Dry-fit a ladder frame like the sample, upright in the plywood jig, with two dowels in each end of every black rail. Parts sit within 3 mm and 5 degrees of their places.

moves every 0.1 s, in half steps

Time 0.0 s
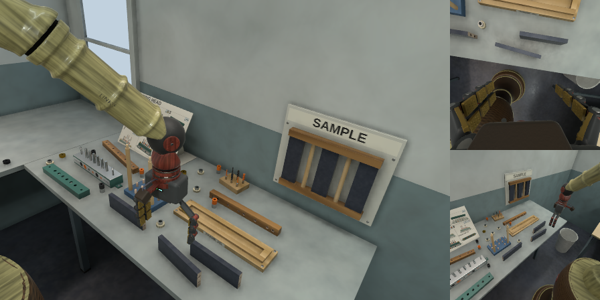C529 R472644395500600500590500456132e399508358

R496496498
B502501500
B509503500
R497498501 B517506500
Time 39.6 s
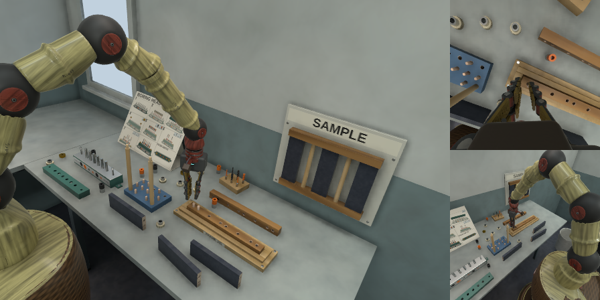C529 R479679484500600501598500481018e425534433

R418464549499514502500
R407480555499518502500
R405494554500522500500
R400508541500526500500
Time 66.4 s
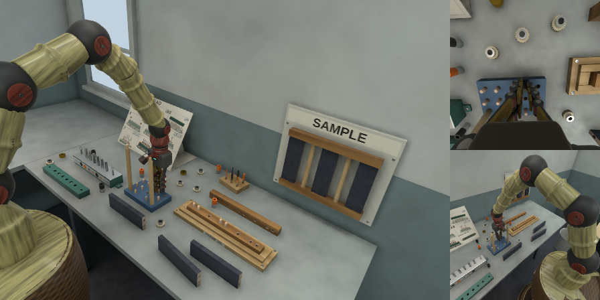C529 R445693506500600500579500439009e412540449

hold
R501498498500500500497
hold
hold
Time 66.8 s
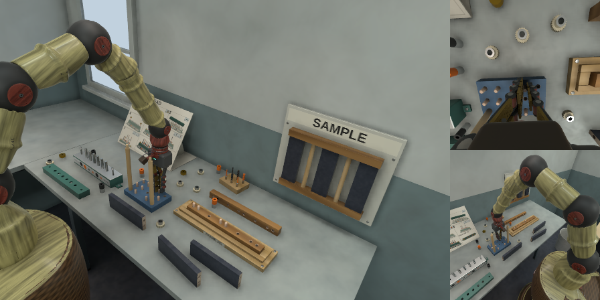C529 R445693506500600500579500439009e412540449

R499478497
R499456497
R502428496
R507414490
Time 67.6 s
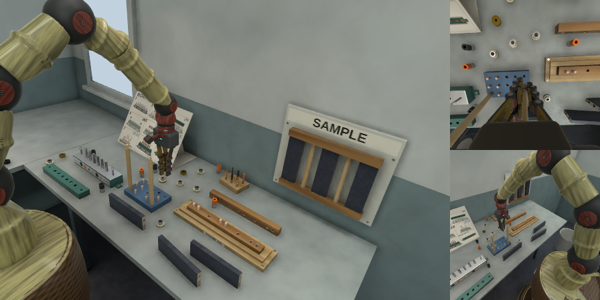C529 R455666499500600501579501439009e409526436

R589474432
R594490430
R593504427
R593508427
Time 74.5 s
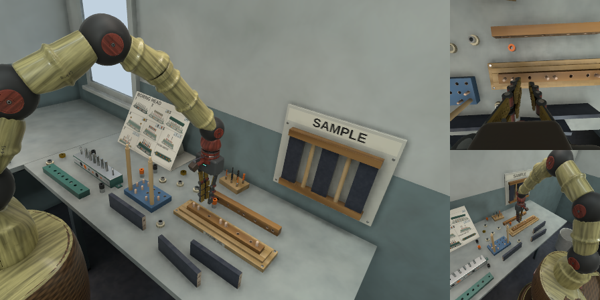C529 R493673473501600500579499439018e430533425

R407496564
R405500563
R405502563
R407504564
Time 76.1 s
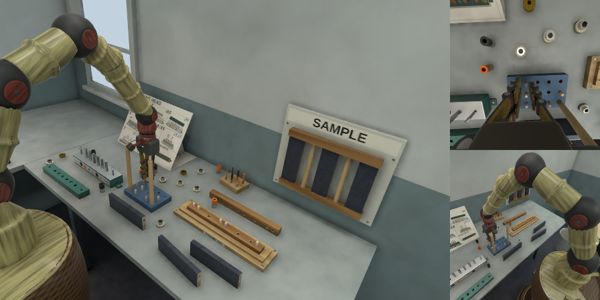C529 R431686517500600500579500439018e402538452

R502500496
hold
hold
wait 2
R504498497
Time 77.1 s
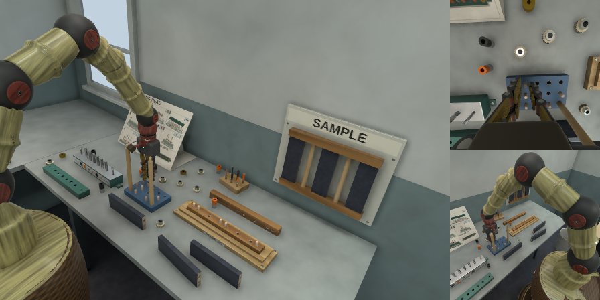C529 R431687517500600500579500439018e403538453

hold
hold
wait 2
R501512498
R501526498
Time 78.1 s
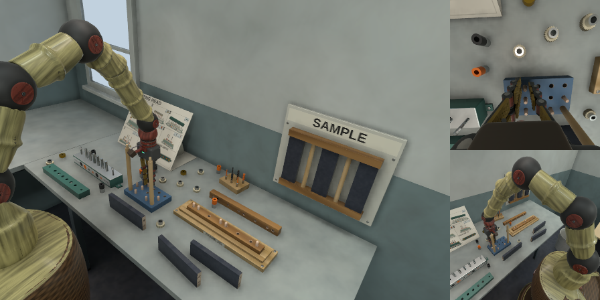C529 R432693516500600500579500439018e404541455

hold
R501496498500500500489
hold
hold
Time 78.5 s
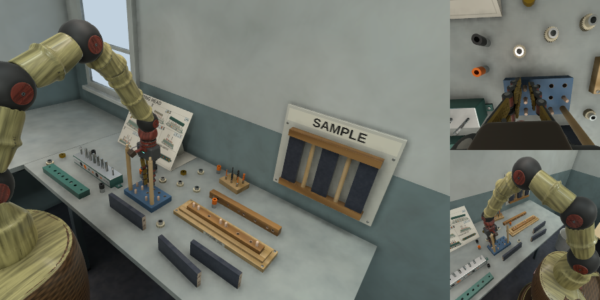C529 R432692516500600500579500439018e404541455

hold
hold
hold
hold
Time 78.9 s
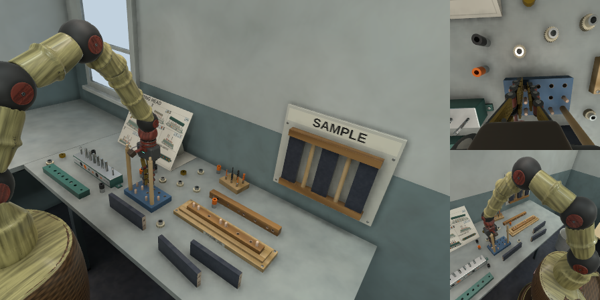C529 R432692516500600500579500439009e404541455

R502498496500500500497
hold
hold
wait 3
R499478497
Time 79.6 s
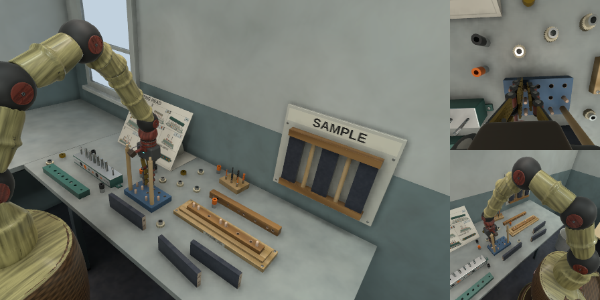C529 R432692516500600500579500439009e404541455

R502458496
R509436491502496501500
R521432479500494500500
R548434465500492500500
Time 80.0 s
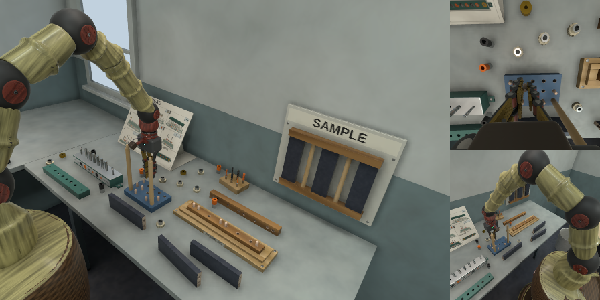C529 R434680514500600501581500442009e403534449

R571444450500490500500
R588460438500490500500
R595472433500492500500
R595482428498492499500
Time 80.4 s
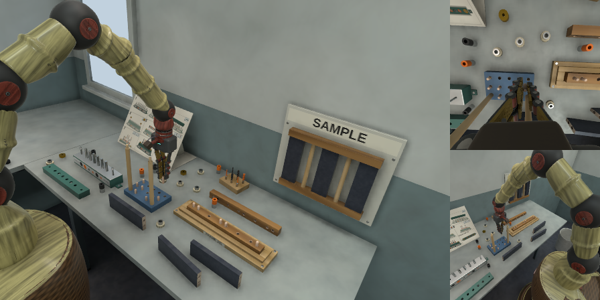C529 R452673502500600501585501447009e409529440

R597484429498492499500
R594488430498490499500
R594492430498490499500
R595496428498488499500
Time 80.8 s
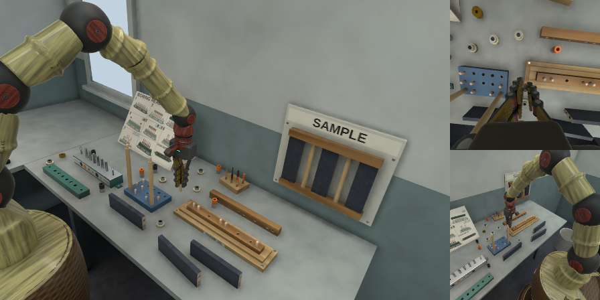C529 R472671487499600501588501453009e418529432

R597496429499488497500
R596498431499488497500
R594500430499486497500
R594502430499486497500
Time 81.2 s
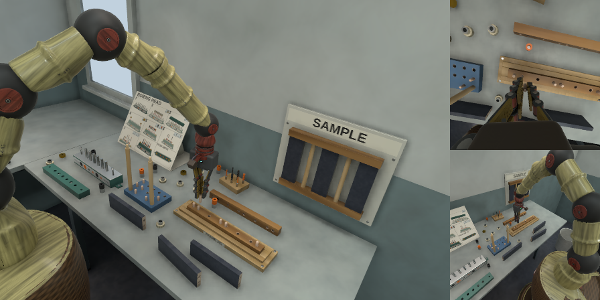C529 R492672473500600501592501462009e429531426

R594500430499488497500
R592502429498488499500
R592500429498488499500
R593502432499488497500
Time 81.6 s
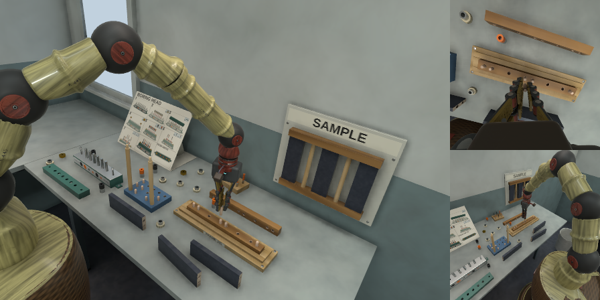C529 R512673459499600500595501470009e439536420

R591502431499490497500
R590508433501490498500
R587512435501488498500
R572522444499488497500
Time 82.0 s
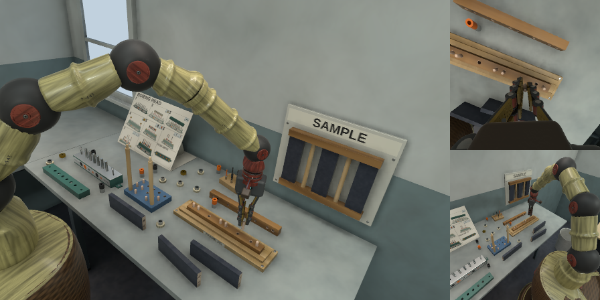C529 R531675445499600501598501478009e450543413

R553528459499488497500
R529528476499490497500
R511524492499494497500
R499512497
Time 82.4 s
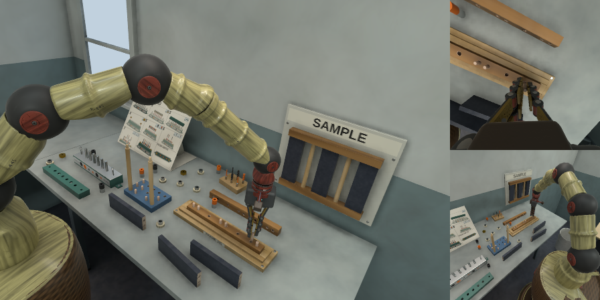C529 R537681441500600500599500484009e456549411

R496502500
hold
hold
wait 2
R496496500
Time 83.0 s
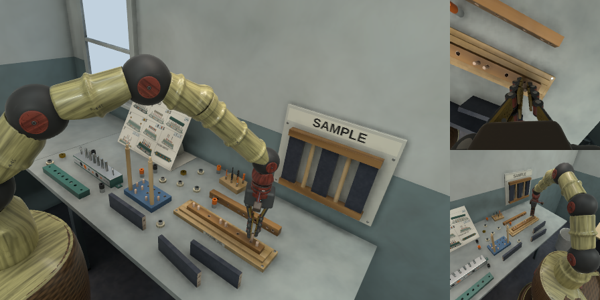C529 R537682441500600500599500483009e456550411

R495496502
hold
hold
hold
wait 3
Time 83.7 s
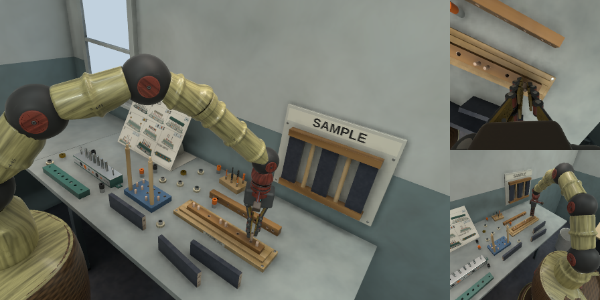C529 R537682441500600500599500483009e456549412

hold
R498502499
R498506499
R498508499
R498508499
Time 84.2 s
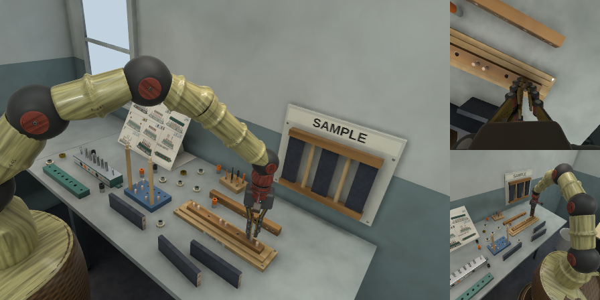C529 R537683441500600500599500483009e457550412

R496508498
R496510498
R496514498
R498510499
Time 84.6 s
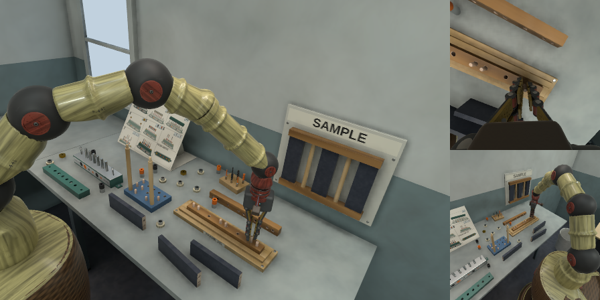C529 R537686441500600500599500483009e457552412

R498504499
R498502499
hold
R498498499
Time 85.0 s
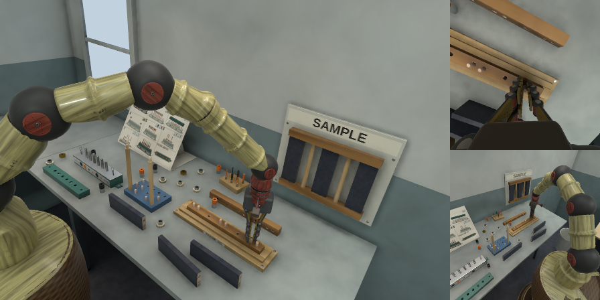C529 R537687441500600500599500483009e458553412

hold
hold
R498496499500500500509
hold
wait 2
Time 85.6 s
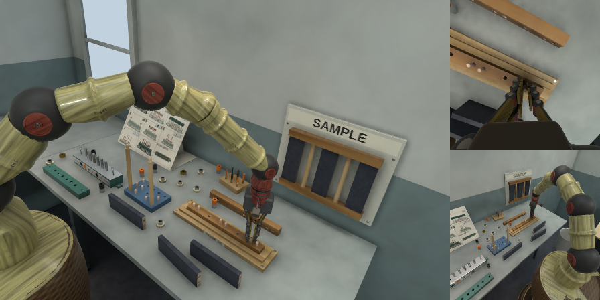C529 R537687441500600500599500483010e458553412

hold
hold
hold
hold
R496478498500500500516
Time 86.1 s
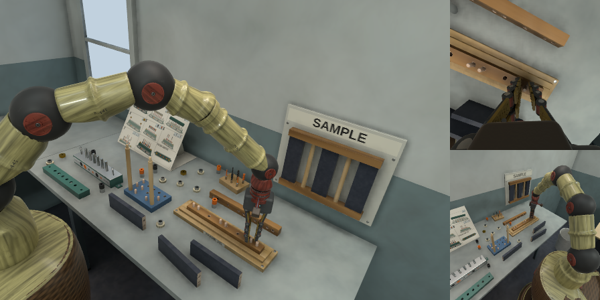C529 R537687441500600500599500483018e458553412

R495458497499502502500
R491442496496518509500
R482442491492536521500
R468446483488552530500
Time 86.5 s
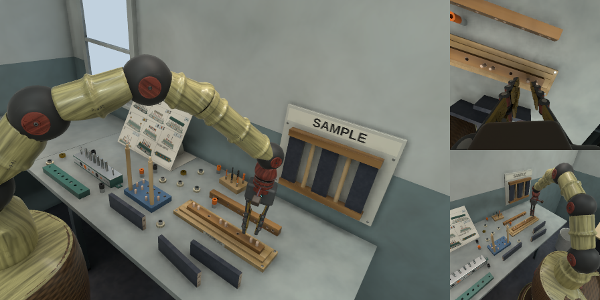C529 R534677440491600498594508467031e457550412

R456452472488558534500
R444460464487562536500
R438468459487562536500
R440478460484562537500
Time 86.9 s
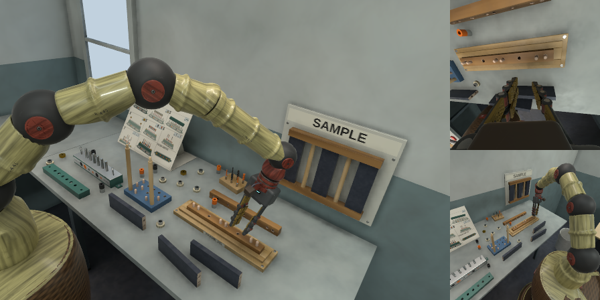C529 R524670433466594498567523430034e459550408

R447482463486562538500
R457490466486562538500
R463496467486562538500
R466502466486562538500
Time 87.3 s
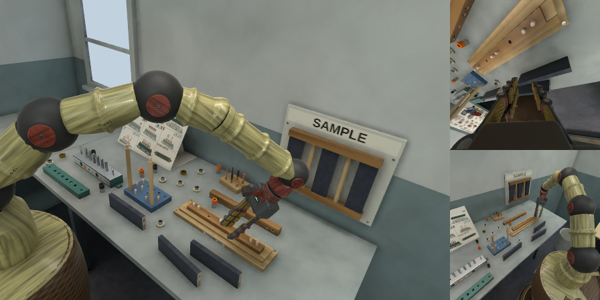C529 R516668426444583510524527407034e464555402

R466506466486562538500
R468512465487562536500
R468518465487562536500
R474524467487560536500
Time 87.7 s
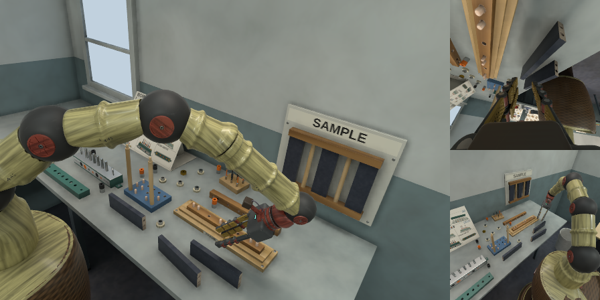C529 R510672419434569530475517405034e469561391

R477526473486556533500
R484526483489550528500
R489520490491540522500
R493516497495526515500
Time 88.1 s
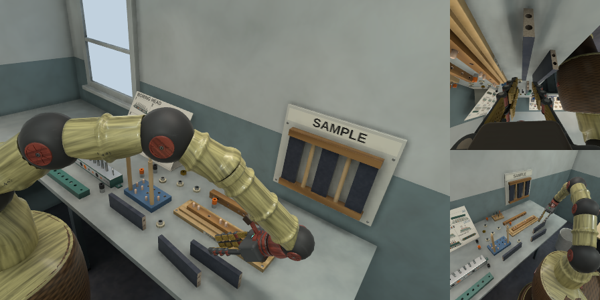C529 R507677416434558547443503418034e472567382

R496512498497516507500
hold
R498498499500502500500
hold
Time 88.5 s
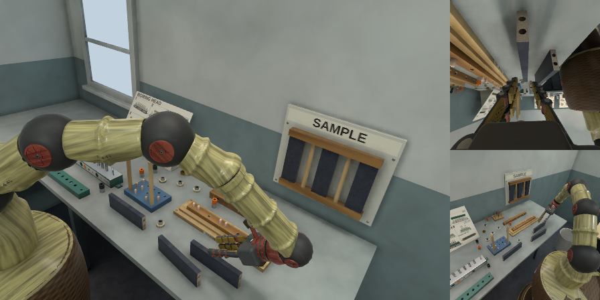C529 R507679416435557550440501420034e473569381

hold
hold
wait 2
R496522500
R493548501
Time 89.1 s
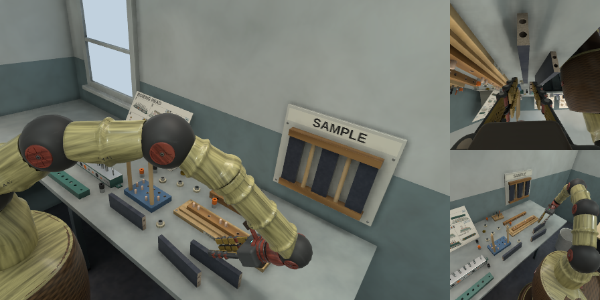C529 R508680416435558550440501420034e473570381

R493566501
R498560499
R496548498
R496530498
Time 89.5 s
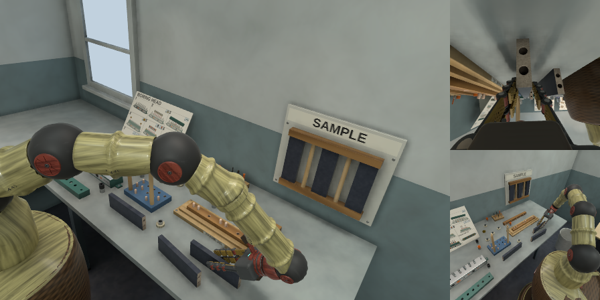C529 R507693416435557550440500420034e476580381

R496512500
R496502500
hold
hold
R498498499500502500466
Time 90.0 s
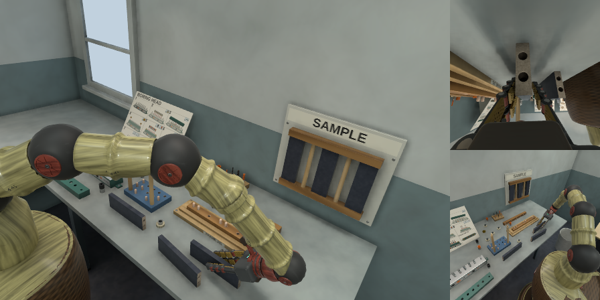C529 R507695416435557550440501420034e476581381

hold
R496496498500500500500
hold
hold
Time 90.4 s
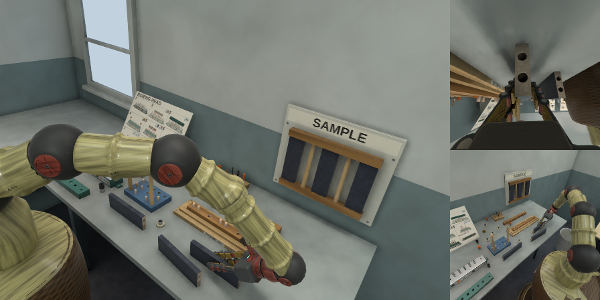C529 R507695416435557550439500421022e476581381

hold
hold
hold
hold
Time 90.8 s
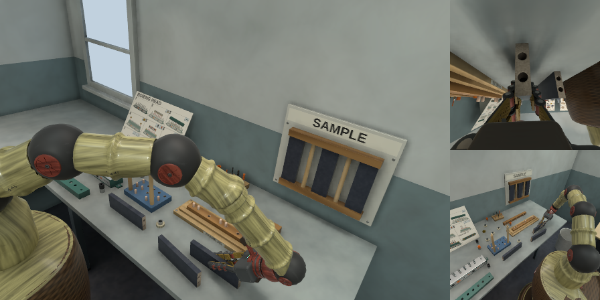C529 R507695416435557550439500420016e476581381

hold
hold
hold
R498474499497500496500
R498448499495500493500
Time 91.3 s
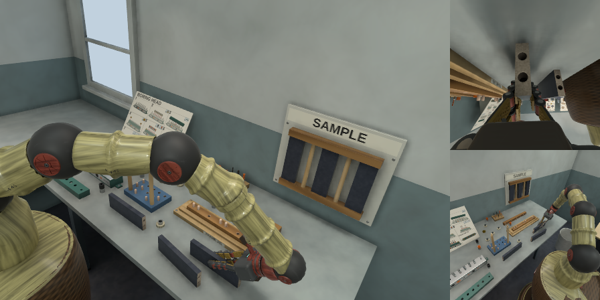C529 R507693416436559549439500421016e476579381

R503414499486500482500
R504394500478500472500
R517382506469500458500
R528386511463498453500
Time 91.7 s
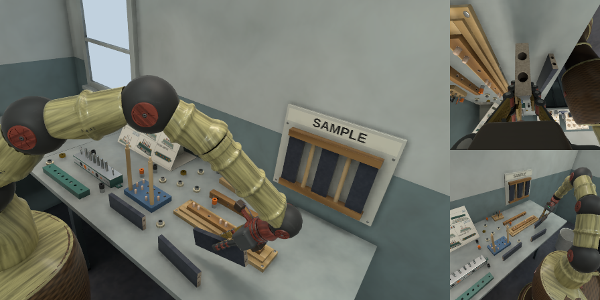C529 R509672416452579538439501421016e464553385

R546400520460498450500
R561418530458500449500
R575436543457500446500
R580450554457500446500
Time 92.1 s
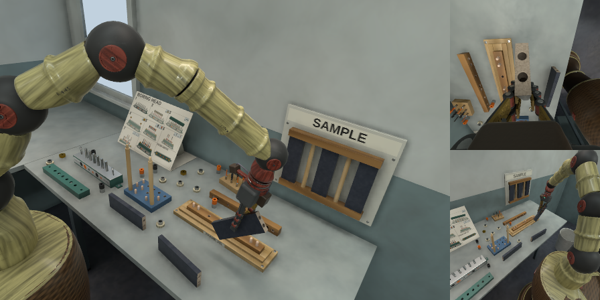C529 R523657423485598511439500421016e447533395

R573468560458500444500
R560486560458500444500
R545500553458500444500
R532510544461500448500e482514574
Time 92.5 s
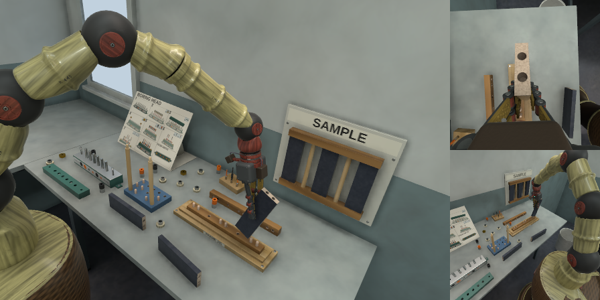C529 R535656435523596482439499421016e439530410

R521516530467500453500e489522564
R512520517473498460500e496528554
R504520506480498473500
R501514503488500483500
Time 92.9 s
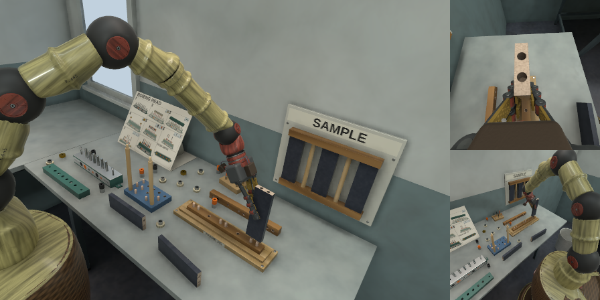C529 R537660439544583467439500420016e437533420

R500506500
hold
hold
R496496498
hold
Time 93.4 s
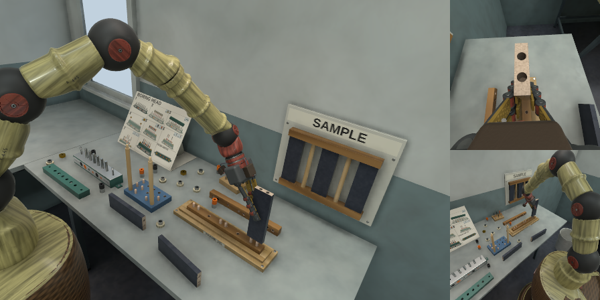C529 R537661439545582466439500421016e437535421

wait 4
R497498501
R497502501
R497506501
R496506500
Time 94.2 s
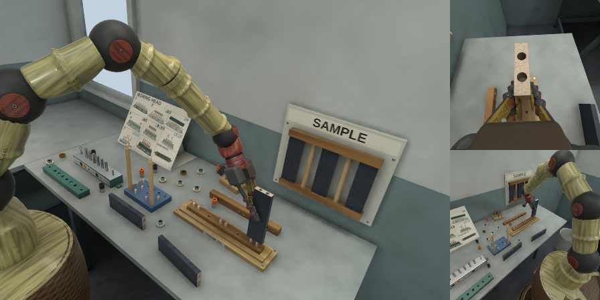C529 R537662439545582465439500421016e438535421

R496506500
R496506500
R498506499
R498510499
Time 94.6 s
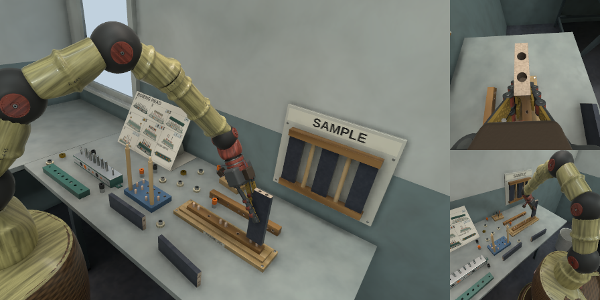C529 R537663439545582465439500421016e438536422

R497514496
R496496498
hold
hold
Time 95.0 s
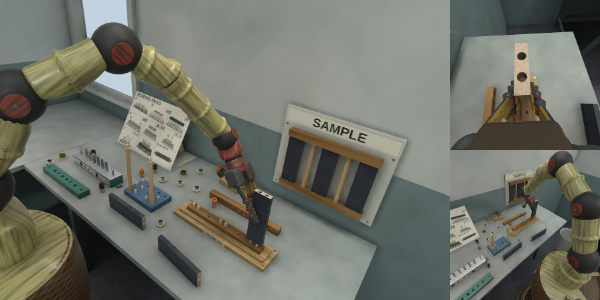C529 R537664439545582465439500421016e438536422

hold
hold
hold
R498496499
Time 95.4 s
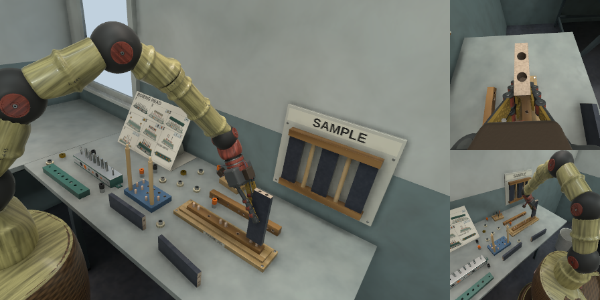C529 R537664439545582465439500421016e438536422

hold
R498498499
R496502498
R496506498
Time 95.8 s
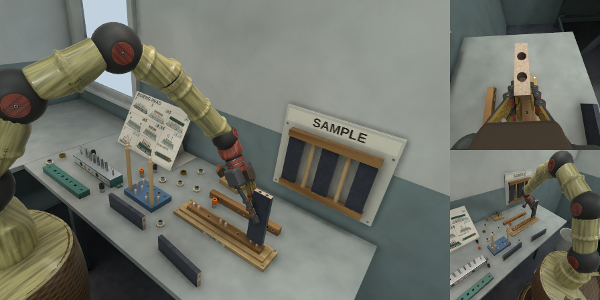C529 R537664439545582465439500421016e438536422

R496506498
R498504499
R498504499
R496506498
